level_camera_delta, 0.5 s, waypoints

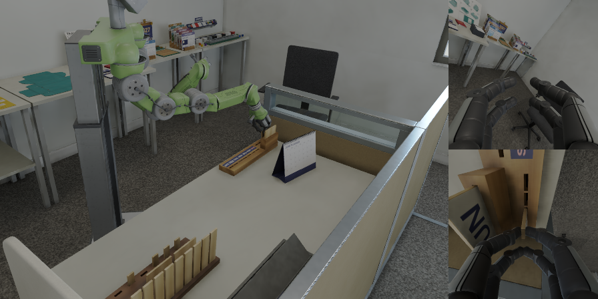R 246 846 1774, 39 90 21, -77 20 60, 1, tips 18 -7 147, 18 9 147, -18 6 145, -18 -5 146. L -110 607 2101, -3 15 99, 81 -58 12, 20, tips 19 18 147, 18 -18 147, -18 -18 147, -18 18 147. Base. Camera 939, 2 48 88, 100 -4 0

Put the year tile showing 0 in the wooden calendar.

R501510499502500503499t500513494i500480490m500485492r500516492 L500500500500500500499i500500500m500499500r500501500 B500500500
